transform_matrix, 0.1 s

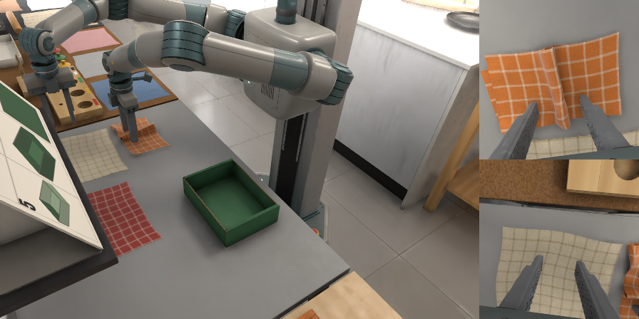R 728 -242 873, -1 1 -100, -100 6 1, 50. L 543 -169 805, 0 0 -100, 0 100 0, 64. Base. Camera 826 875 1549, -45 -63 -64, -83 55 4
right matrix: -0.059 -0.998 -0.006 0.728 -0.998 0.059 0.009 -0.242 -0.009 0.007 -1.000 0.873; gripper: 0.050
left matrix: -1.000 0.003 -0.001 0.543 0.003 1.000 0.001 -0.169 0.001 0.001 -1.000 0.805; gripper: 0.064
base: 0.000 0.000 0.000

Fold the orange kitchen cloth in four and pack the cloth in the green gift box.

right matrix: -0.059 -0.998 -0.006 0.728 -0.998 0.059 0.009 -0.242 -0.009 0.007 -1.000 0.872
left matrix: -1.000 0.002 -0.002 0.520 0.002 1.000 0.000 -0.169 0.002 0.000 -1.000 0.801
